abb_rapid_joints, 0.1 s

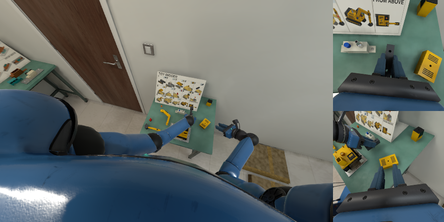R joints 31 3 85 50 -82 94, 509 -281 138, 49 59 -65, 77 -64 0, 25. L joints -35 20 51 -25 -39 -140, 581 -67 47, 60 -10 -79, -17 -99 0, 20. Torso joints 804. Base. Camera 95 17 933, 48 13 -87, 27 -96 0
T_ROB_R: MoveAbsJ [31.5,3.3,85.1,49.6,-82.5,94.1], vmax, fine, tool0;
T_ROB_R: g_MoveTo 25.1;
T_ROB_L: MoveAbsJ [-35.4,20.1,51.3,-24.5,-39.4,-139.6], vmax, fine, tool0;
T_ROB_L: g_MoveTo 20.3;
Set_torso [804.5];
Set_base [0.0,0.0,0.0];

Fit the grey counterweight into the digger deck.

T_ROB_R: MoveAbsJ [31.5,3.2,85.3,49.6,-82.5,94.1], vmax, fine, tool0;
T_ROB_L: MoveAbsJ [-37.1,11.6,68.6,-23.2,-48.9,-140.3], vmax, fine, tool0;
T_ROB_L: g_MoveTo 9.5;
